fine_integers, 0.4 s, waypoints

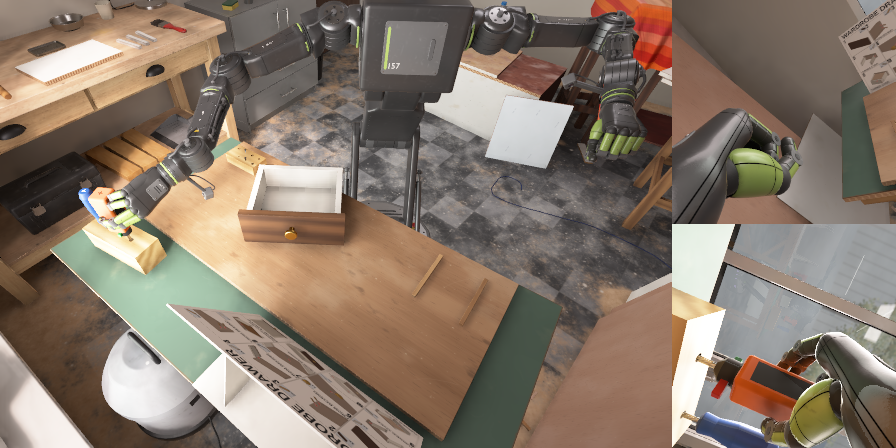R 577 -696 990, 7 -95 -32, 100 6 2, 50, tips 15 15 124, 24 81 126, 6 80 125, -10 40 66, -21 39 60. L 502 363 1098, 48 -13 -87, -84 23 -50, 0, tips 35 -65 102, 21 -42 64, 5 -40 64, -10 -37 59, -22 -38 54. Base. Camera 1139 -184 1594, -67 -1 -74, -3 100 1
57732,-69587,99016,13993,14655,-9801,5044,1483,1531,12418,2380,8134,12576,610,8017,12527,-976,4018,6608,-2133,3882,5964,50187,36336,109817,-16774,21984,-5847,0,3469,-6485,10244,2060,-4173,6393,521,-4019,6392,-993,-3732,5881,-2186,-3752,5417,0,0,0

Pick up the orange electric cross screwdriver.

57691,-69677,99017,14051,14766,-9786,3776,1487,2021,12419,2380,7213,12577,607,7171,12525,-976,4018,6575,-2112,3883,5968,50167,36223,109832,-16729,22042,-5779,0,3422,-6509,10226,2065,-4170,6386,541,-4048,6305,-989,-3724,5867,-2165,-3753,5417,1,-1,4
